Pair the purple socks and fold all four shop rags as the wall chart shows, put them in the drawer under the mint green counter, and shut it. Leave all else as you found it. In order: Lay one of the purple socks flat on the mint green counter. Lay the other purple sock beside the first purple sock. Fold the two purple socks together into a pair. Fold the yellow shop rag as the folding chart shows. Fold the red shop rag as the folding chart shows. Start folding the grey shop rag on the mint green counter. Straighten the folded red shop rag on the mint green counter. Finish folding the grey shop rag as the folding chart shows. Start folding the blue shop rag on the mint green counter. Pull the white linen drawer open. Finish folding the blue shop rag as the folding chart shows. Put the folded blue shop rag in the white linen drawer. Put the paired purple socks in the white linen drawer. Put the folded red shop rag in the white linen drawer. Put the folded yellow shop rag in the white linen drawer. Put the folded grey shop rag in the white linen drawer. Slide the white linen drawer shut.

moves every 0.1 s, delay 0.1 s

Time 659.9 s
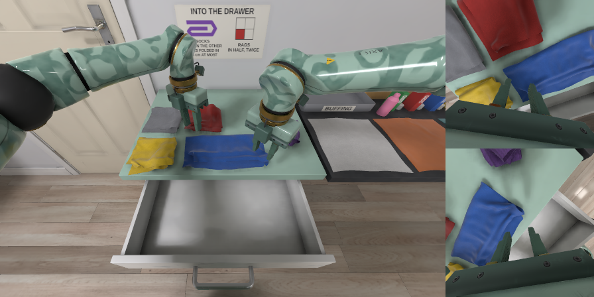C549 R525590325499600504577504436036e590520295 L474592352502600494583496445036e423533301 E500549

R486502499500485499500 L513502504499487502500
R487502499500485499500 L512503504499488501500
R487502499500486499500 L512503503499488501500
R487503499500487499500 L512503502499489501500
R487504500501488499500 L513504502499489501500
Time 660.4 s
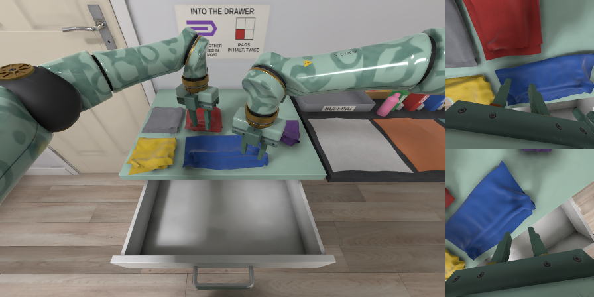C549 R518591325500600504591502458036e584519297 L480593354500600492594497465036e432535302 E500549

R485505500501488499500 L514505502499490501500
R483506500500488500500 L516506502499490501500
R482507501500487500500 L517508502500489501500
R481507501500487500500 L518509502500489501500
R482508501500488499500 L518509502499491501500
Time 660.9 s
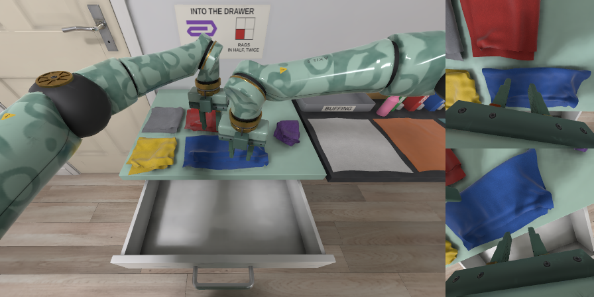C549 R509595325500600505598501480036e576521300 L488597355500600491599499484036e443537303 E500549

R483507501500489499500 L517509502499492500500
R484507501500491500500 L516508502500492500500
R486506501501492500500 L513507501500493501500
R489505500501494500500 L511506500500495501500
R493503501500496500500 L507503500500497500500
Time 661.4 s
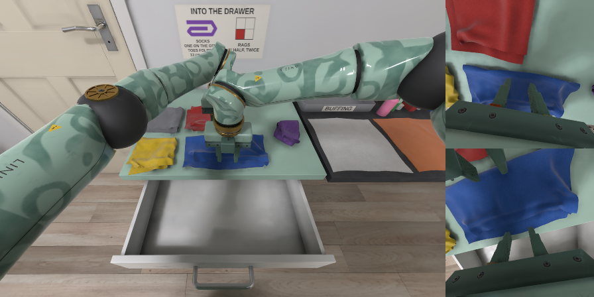C549 R501599326500600505600500498036e567523302 L496601356500599489600500498036e457541300 E500549

R495501500500497500500 L504501501500498500500
R498500500
hold
hold
hold
R500503499 L500503499
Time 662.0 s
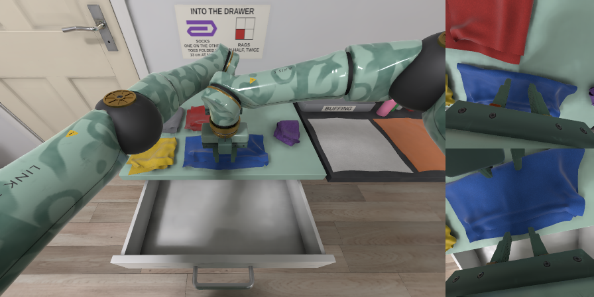C549 R500599326500600505600500501036e565524302 L498602356500599489600500501036e463542298 E500549

R500508499 L500508499
R500514499 L500514499
R500516498 L500516499
R500514498 L500514499
R501511498 L500510499
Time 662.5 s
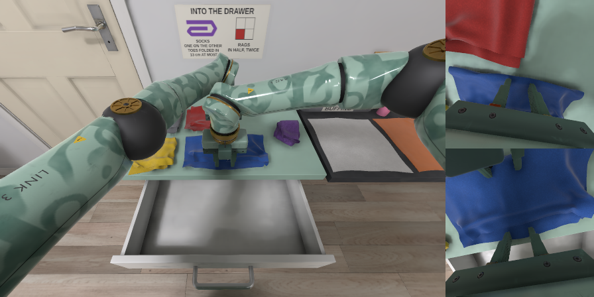C549 R499605326500600505600500501036e564527303 L498608356500599489600500501036e464544298 E500549

R501506499 L500505500
hold
hold
hold
R500503500500500500494 L500504500500500500493
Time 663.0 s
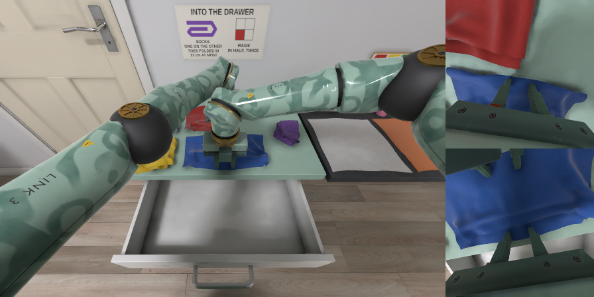C549 R500607326500600505600500501036e564529303 L498609356500599490600500501036e467546297 E500549

hold
hold
L501504499499500499500
R501503500500500499493 L501504499499500499493
hold
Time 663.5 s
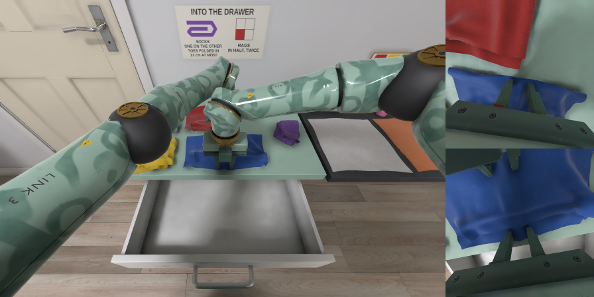C549 R500607326500600505600500501023e564529303 L497609356499599490600501501023e466546298 E500549

hold
L501504500
R501503500499500500494 L501504500500500499494
hold
hold
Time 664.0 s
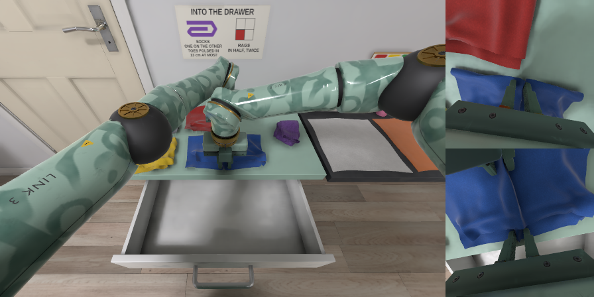C549 R500607326500600504600500500017e564529303 L498609356500599490600500501017e467546297 E500549

hold
R501503500500500499493 L501504499499500499493
hold
hold
hold
R500503500500500500496 L501504499500500500496
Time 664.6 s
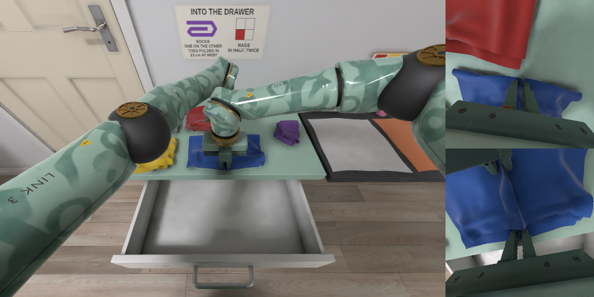C549 R500607326500600504600500500011e564529303 L498609356500599489600500501011e466546298 E500549

hold
hold
hold
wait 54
R501501500 L500502499
R501498500 L500499499499501499500
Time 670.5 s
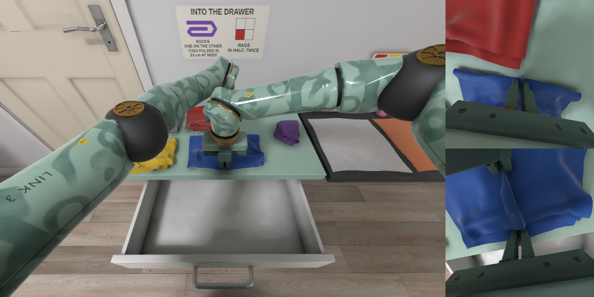C549 R500607326500600504600500500007e564529303 L498609356500599490600500501008e465546298 E500549

R500492500500501500500 L500494499
R500487499 L500489499500501500500
R500484499500502500500 L500484498500501500495
R500484500 L500484498
R500483500 L500484499
